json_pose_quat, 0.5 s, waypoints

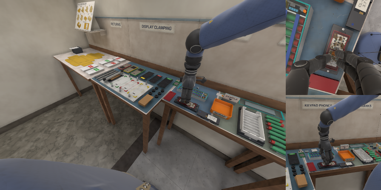R 667 54 42, -2 -12 -99, -99 -15 4, 11, tips 0 -17 176, 15 13 176, -15 20 178. Camera 128 43 471, 64 41 -65, 53 -85 0
{"arm": {"position": [0.667, 0.054, 0.042], "rotation": [0.052, 0.758, -0.649, 0.034], "gripper": 0.011, "thumb": [0.000, -0.017, 0.176], "index": [0.015, 0.013, 0.176], "middle": [-0.015, 0.020, 0.178]}}

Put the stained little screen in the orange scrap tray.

{"arm": {"position": [0.680, 0.011, 0.070], "rotation": [0.052, 0.748, -0.661, 0.032], "gripper": 0.000, "thumb": [0.000, -0.010, 0.174], "middle": [-0.015, 0.013, 0.176]}}
